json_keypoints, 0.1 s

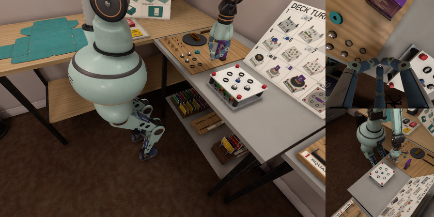R 352 -166 881, 0 1 -100, 2 -100 -1, 11, tips 0 -12 146, 11 7 146, -13 8 146. Base. Camera -161 -632 1278, 30 56 -77, 89 -45 2
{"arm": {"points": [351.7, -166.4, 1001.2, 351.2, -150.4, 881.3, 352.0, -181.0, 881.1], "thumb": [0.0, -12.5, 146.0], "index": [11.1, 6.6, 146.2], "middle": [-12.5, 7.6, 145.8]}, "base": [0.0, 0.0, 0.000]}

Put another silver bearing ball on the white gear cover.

{"arm": {"points": [364.2, -217.0, 1008.2, 363.7, -207.1, 888.2, 364.2, -227.1, 888.2], "thumb": [0.0, -4.8, 142.2], "index": [1.3, 0.7, 140.3], "middle": [-2.9, 2.6, 140.9]}, "base": [-0.1, 0.0, 0.000]}
